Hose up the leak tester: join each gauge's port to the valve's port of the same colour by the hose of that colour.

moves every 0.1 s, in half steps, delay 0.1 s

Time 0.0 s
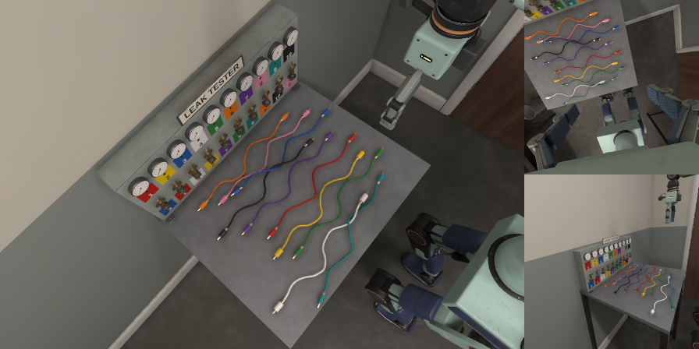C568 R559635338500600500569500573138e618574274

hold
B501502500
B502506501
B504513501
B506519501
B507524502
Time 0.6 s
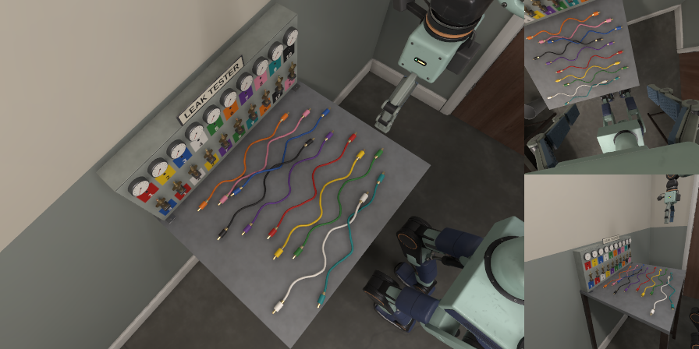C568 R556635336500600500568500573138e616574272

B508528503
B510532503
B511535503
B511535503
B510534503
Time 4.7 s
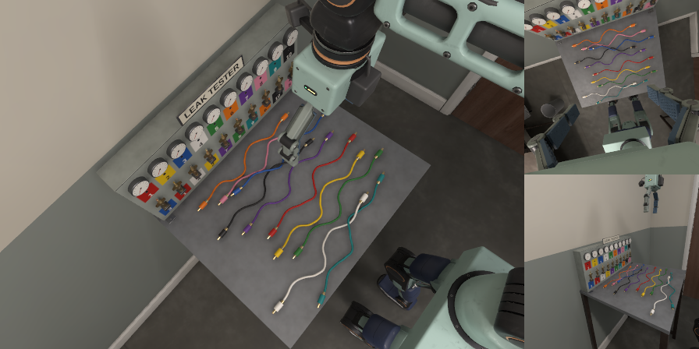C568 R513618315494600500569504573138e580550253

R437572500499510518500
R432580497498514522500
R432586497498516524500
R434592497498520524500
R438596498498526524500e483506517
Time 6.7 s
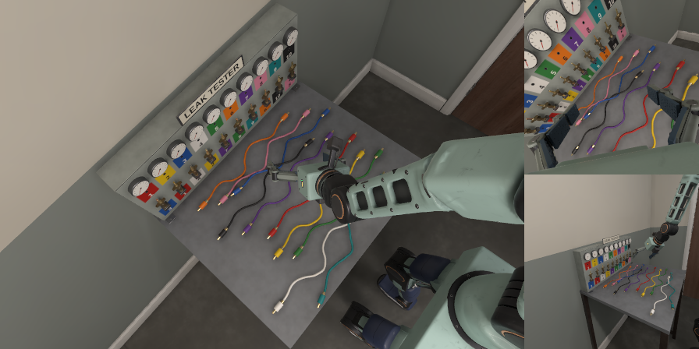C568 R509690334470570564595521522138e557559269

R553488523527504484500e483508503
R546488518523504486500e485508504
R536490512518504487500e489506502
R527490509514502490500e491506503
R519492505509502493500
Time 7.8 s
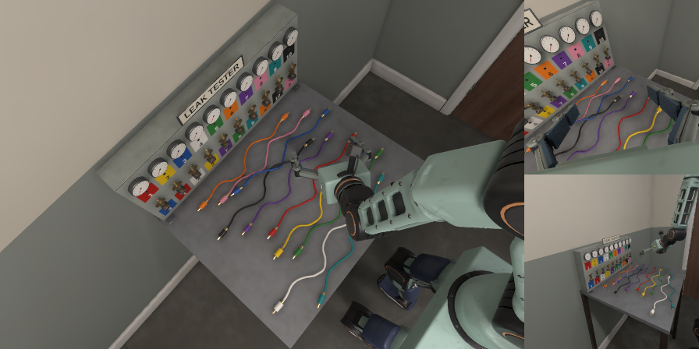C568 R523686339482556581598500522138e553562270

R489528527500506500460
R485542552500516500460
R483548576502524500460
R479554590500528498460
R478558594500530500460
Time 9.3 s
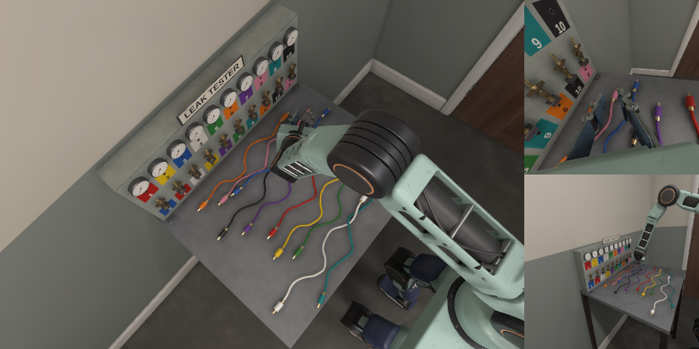C568 R514717381519555581597499478029e528600294

R500500500
hold
R500500500500502500500
R499500504500510500500
R498502510500520500500
R499506516500532500500
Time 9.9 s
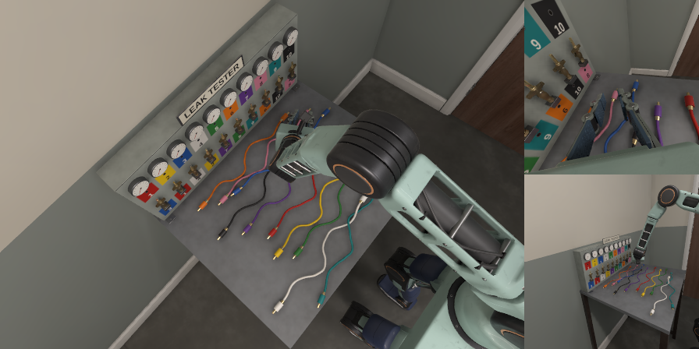C568 R514717382522555580597499475029e528601295

R499510520500542498500
R500514524500546498500
R502522525500546500500
R505536521500536500500
R505544517500524500500
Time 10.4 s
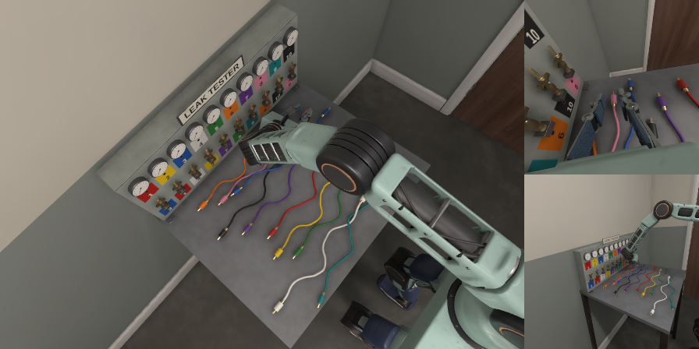C568 R514720387550555567580498441029e526619301

R503538509502512500500
R501524504
R500510502
hold
hold
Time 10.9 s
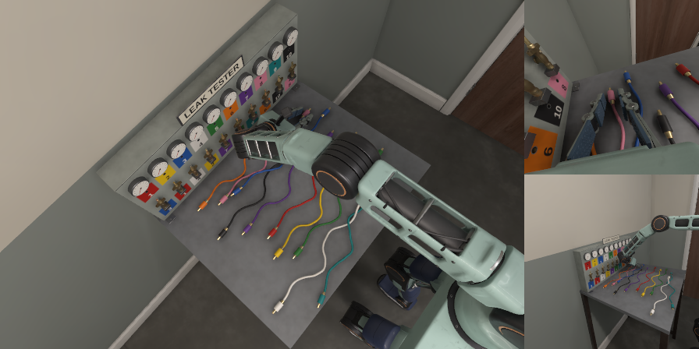C568 R514728389558555560573499431029e525633304

R498502500500500500471
hold
R500502500
hold
hold
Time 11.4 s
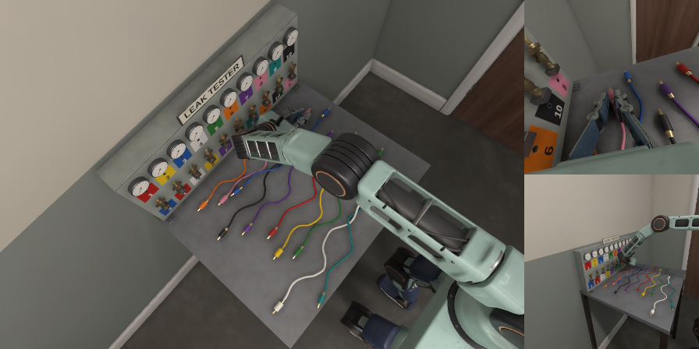C568 R514728389558554561573499431014e525633304

hold
hold
hold
R500488500
R500464502500498500500
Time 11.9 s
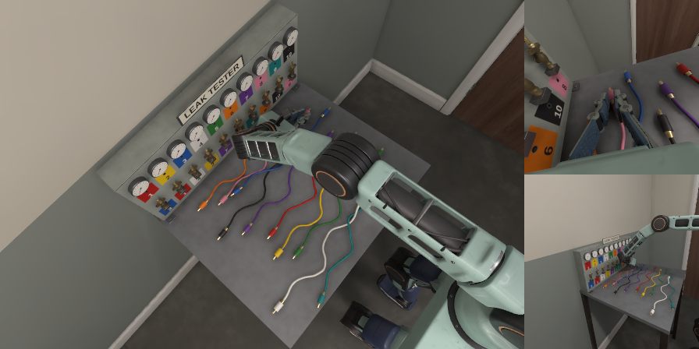C568 R514728389558554561573499432013e525633304

R503450509500486500500
R507456519500468500500
R512470524502454500500
R512486524502448500500
R511494520500446500500
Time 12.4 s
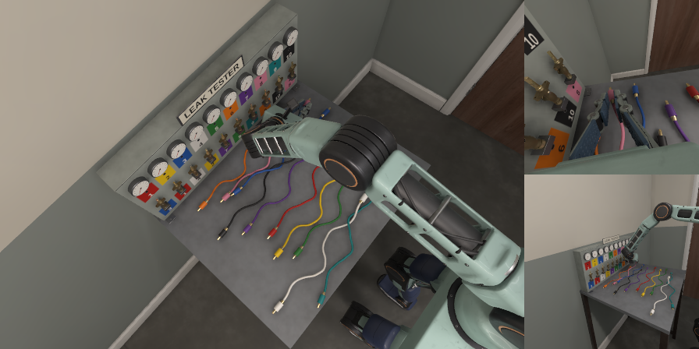C568 R516719393544554572586499449013e528615302

R509498518500446500500
R508496515500446500500
R508498513500446500500
R508498513500446500500
R506498515500446500500
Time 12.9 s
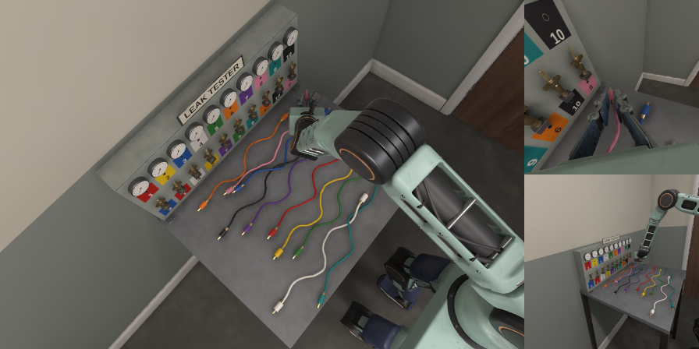C568 R518718398503554584600499496013e533602301

R504496515500444500500
R502494514502442502500
R502494512502442502500
R504492513502442502500
R499492518502444502500
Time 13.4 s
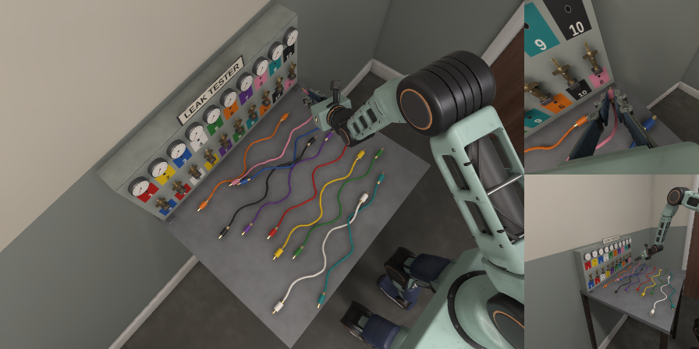C568 R520718400462554575589499545013e556598316

R489494531501450504500
R479496539502462502500
R473498540
R473498530
R481498515
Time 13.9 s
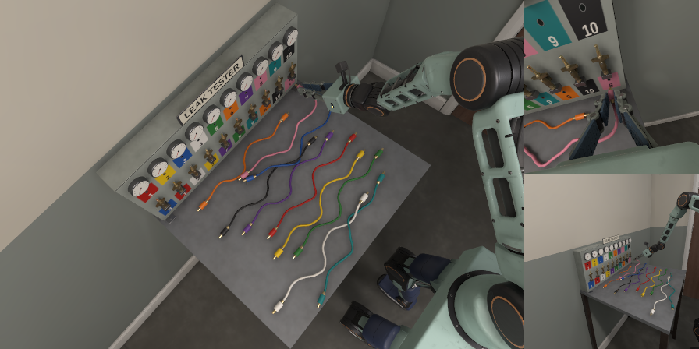C568 R517718407437554556567501574013e577604325

hold
hold
hold
hold
R495498505502498500500
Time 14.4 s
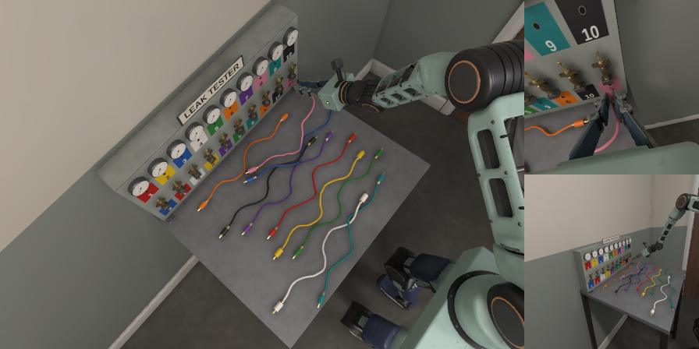C568 R514718409437554556567500574013e576606326

R492496509
R492498509502498500500
R492498509
R486498510502500502500
R482496509501500504500
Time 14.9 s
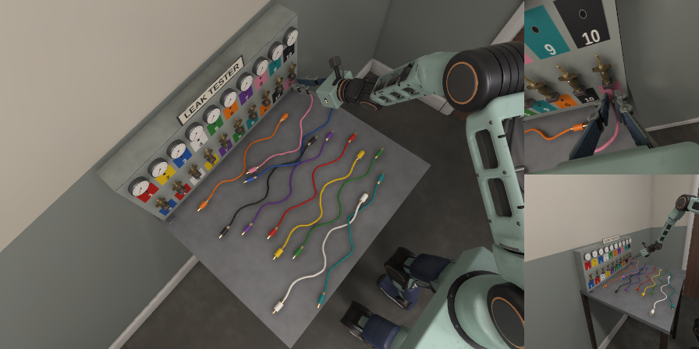C568 R513717411436553556566499575013e576607326

R485494508
R487494506504500503500
hold
hold
R482492511
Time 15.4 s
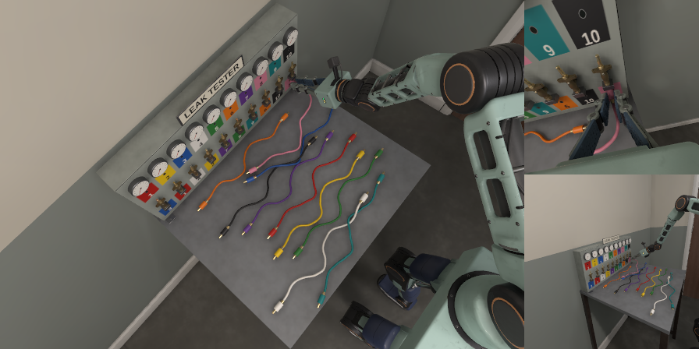C568 R512717411437552557567499575013e575608326

R475490516503498505500
R468488521
R461486526507500507500
R459484528509500508500
R460484524509498510500
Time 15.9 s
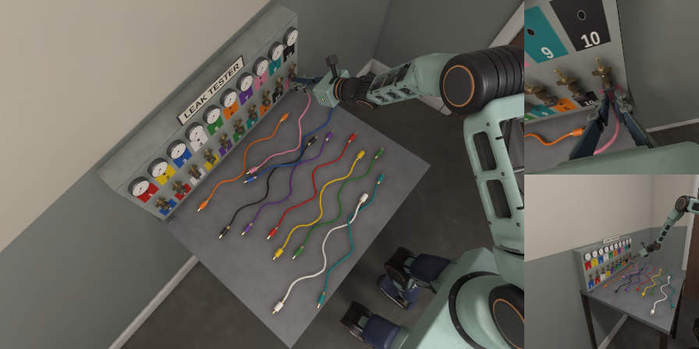C568 R511717412437553557567500574013e574609327

R460484524
R462484524
R475490516505498505500
R487494508502498502500
R495498503500498500500
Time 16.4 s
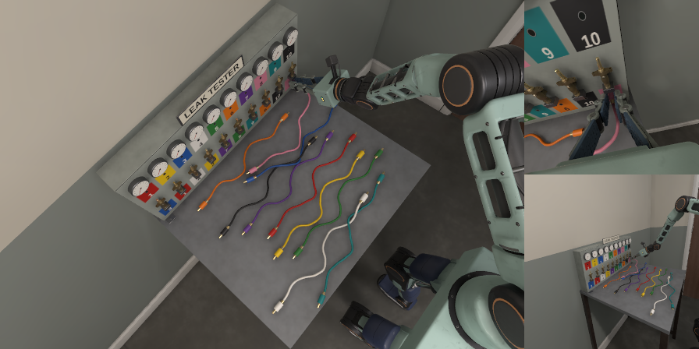C568 R511717412436552557566500575013e574609327

R500500500500500500500
R500500498500500500500
hold
hold
R500500498500498500516
hold
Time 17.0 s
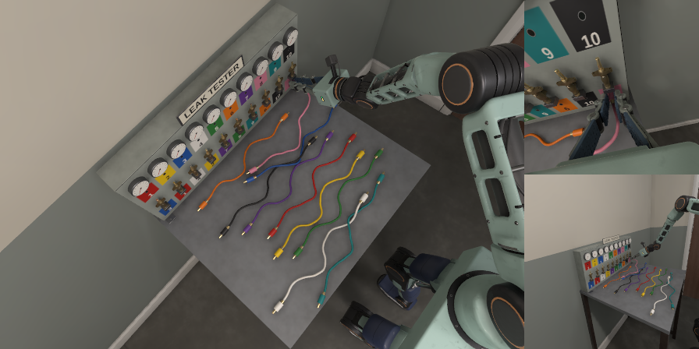C568 R511717412437553557566500575013e575608326

hold
hold
hold
hold
R509494493
R524482478
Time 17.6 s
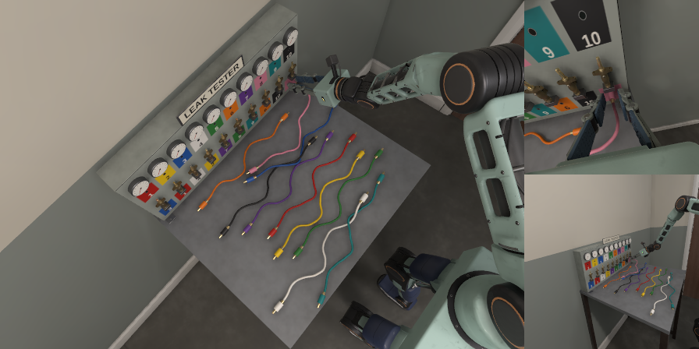C568 R511717412436553556566500575029e575608327

R520472453500492500500
R497470422500476498500
R470480400498462498500
R448492388498452500500
R436504386498448500500
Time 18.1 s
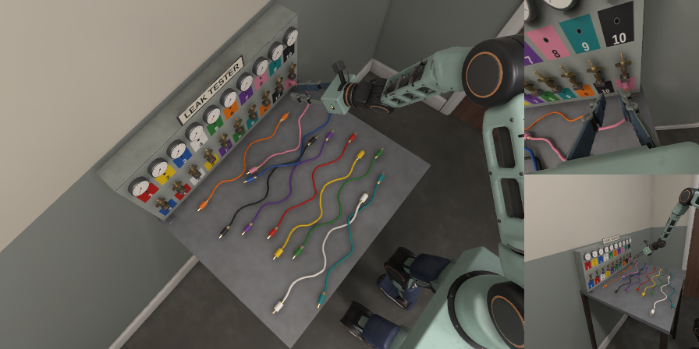C568 R512711397429553546554499584029e579598323

R434508384498448498500
R433506379498446498500
R437504380498446498500
R441506383498448498500
R444506387498450500500
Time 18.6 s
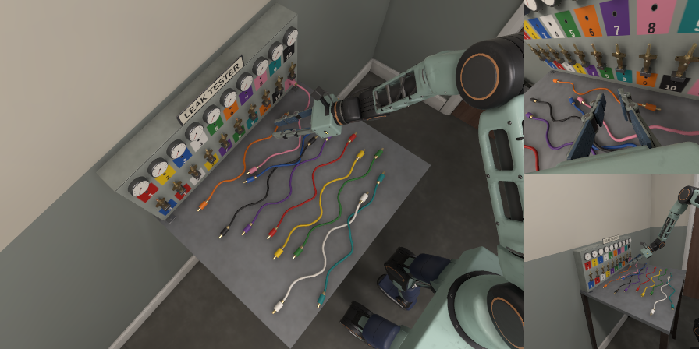C568 R495712365417555508510500600029e574597322

R454512413500462500500
R469526452500480500500
R482526485500492500500
R494514497
R498502500
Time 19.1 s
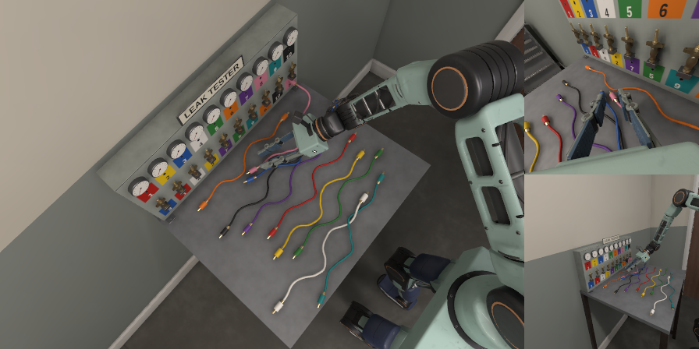C568 R485717347418555485482500598029e566601321

R500500500
hold
R496500501500496500500
R486500502500486500500
R473506502498474500500
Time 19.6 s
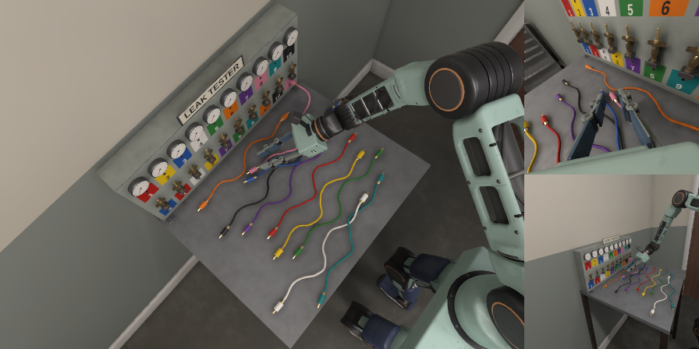C568 R484717347418555484481500598029e566602322

R461514502498462500500
R459528501500460498500
R468542499500472498500
R480544497500484500500
R492532499
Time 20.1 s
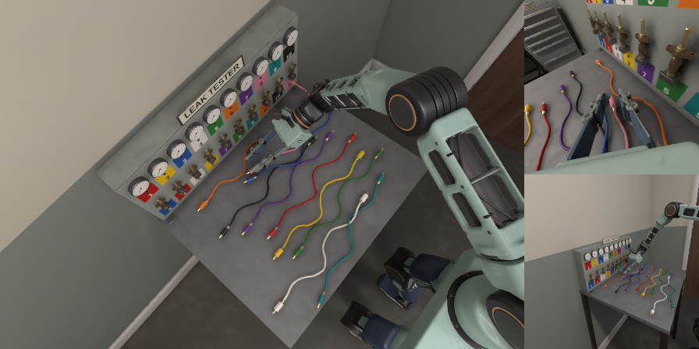C568 R476723347427556460453501588029e555618323

R498520502
hold
hold
hold
R500500500500500500471
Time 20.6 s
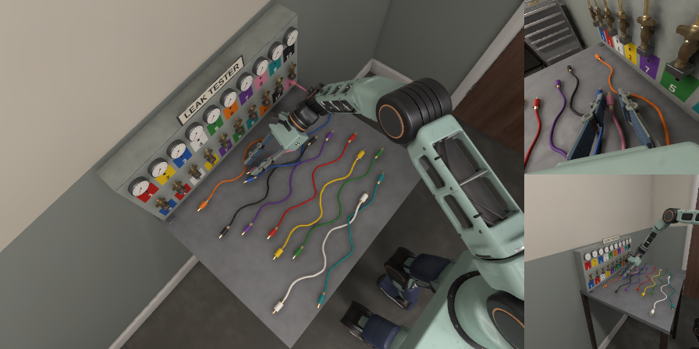C568 R475728347428556458451501587029e554624324

hold
hold
hold
hold
hold
